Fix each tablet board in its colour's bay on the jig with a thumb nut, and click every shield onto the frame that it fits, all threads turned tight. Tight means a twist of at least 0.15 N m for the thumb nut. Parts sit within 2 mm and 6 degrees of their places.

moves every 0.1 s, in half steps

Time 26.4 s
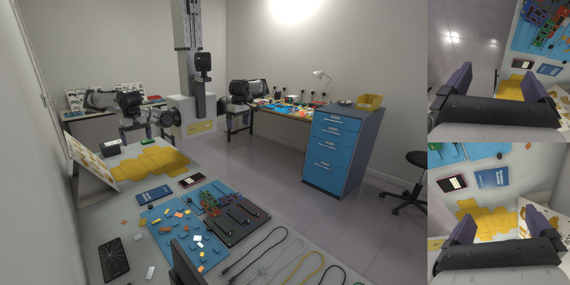C524 R418586456500600500421500439094e354552506 L530583490500600500421500439094e568550561

hold
R500498500 L500498500
R500492500e500492500 L500492500e500492500
R500484500e500482500 L500484500e500482500
R500474500e500474500 L500474500e500474500
R500468500e500468500 L500468500e500468500
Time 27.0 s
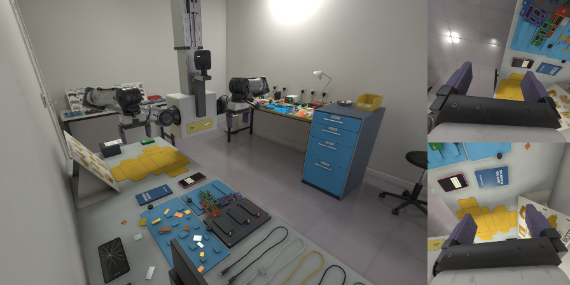C524 R418582456500600500421500439094e354548506 L530580490500600500421500439094e568547562

R500460500e500462500 L500460500e500462500
R500454500e502456500 L500452500e498456500
R500450500e502454500 L500450500e498456500
R500450500e502454500 L500452500e498456500
R500456500e500456500 L500458500e500458500
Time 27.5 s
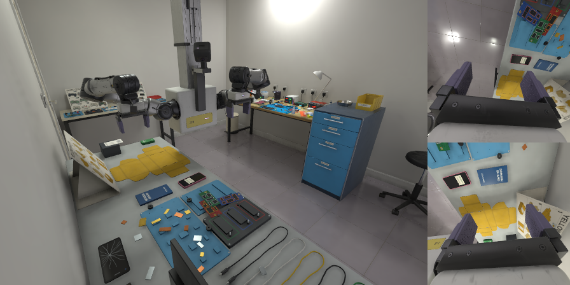C524 R418570456500600500421500439094e354537506 L530568490500600500421500439094e568536562

R500460500e500458500 L500460500e500458500
R500460500e500458500 L500458500e500458500
R500458500e500458500 L500456500e500458500
R500456500e500456500 L500456500e500456500
R500458500e500456500 L500460498e500456500
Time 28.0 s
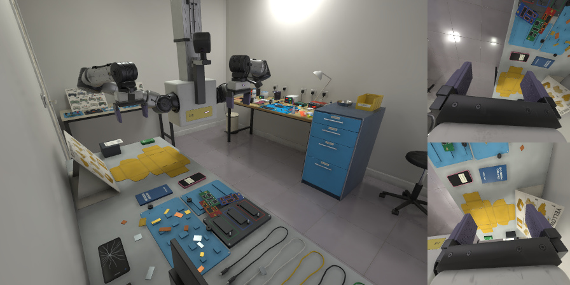C524 R418559456500600500421500439094e354526506 L530556490500600500421500439094e568525562

R500456500e500456500 L500458500e500456500
R500458500e500458500 L500458500e500458500
R500460500e500460500 L500458500e500460500
R500462500e500460500 L500460500e500460500
R500460500e500460500 L500460500e500460500
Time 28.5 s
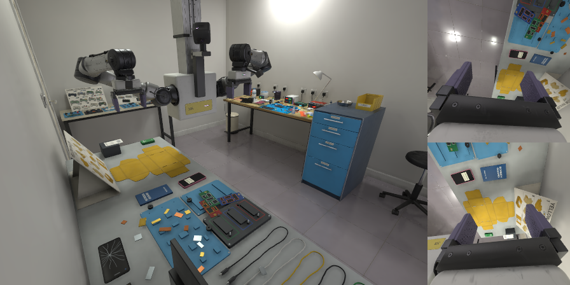C524 R418548456500600500421500439094e354515506 L530545490500600500421500439094e568514562

R500460500e500460500 L500460500e500460500
R500460500e500460500 L500460500e500460500
R500456500e500458500 L500458500e500458500
R500458500e500458500 L500458500e500458500
R500460500e500460500 L500460500e500460500
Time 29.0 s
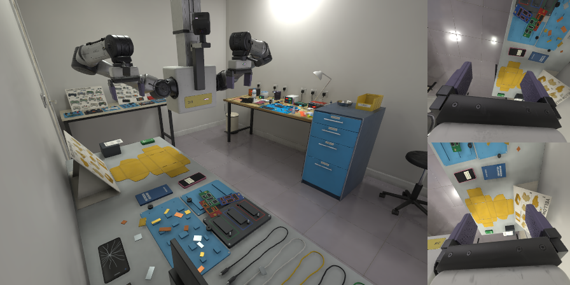C524 R418537456500600500421500439094e354504506 L530535490500600500421500439094e568503562

R500462500e500462500 L500462500e500462500
R500460500e500460500 L500460500e500460500
R500458500e500458500 L500458500e500458500
R500458500e500458500 L500458500e500458500
R500460500e500460500 L500460500e500460500
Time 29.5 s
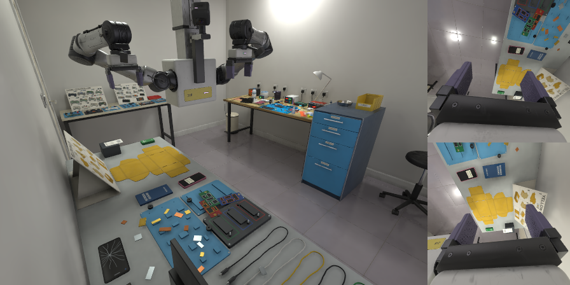C524 R418527456500600500421500439094e354493506 L530524490500600500421500439094e568492562

R500462500e500460500 L500462500e500460500
R500460500e500460500 L500460500e500460500
R500460500e500460500 L500460500e500460500
R500460500e500462500 L500460500e500460500
R500462500e500462500 L500462500e500462500
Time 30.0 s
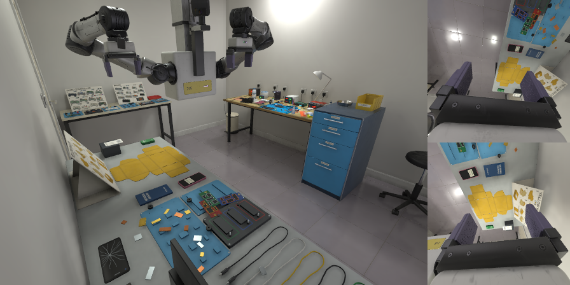C524 R418516456500600500421500439094e354483506 L530514490500600500421500439094e568482562

R500462500e500462500 L500462500e500462500
R500466500e498464498 L500466500e502464500
R500474500e496468498 L500474500e504466500
R500484500e498478498 L500484500e504476500
R500492500 L500492500
